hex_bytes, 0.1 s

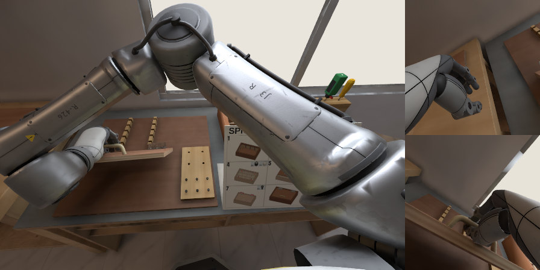R -300 400 324, -2 90 43, -5 -43 90, 0, tips 19 49 131, 26 55 136, 5 44 129, -12 49 129. L -629 365 299, 0 100 0, 31 0 -95, 24, tips 15 -30 134, 26 -70 135, 6 -70 136, -11 -44 71. Base. Head -13 46. Camera 587, 0 72 69, 100 0 0

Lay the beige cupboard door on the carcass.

7F78097FD800800800FFF800800800800800800800800800800800800800800800800800800C45800800800800800800800800800800800800800800800800800
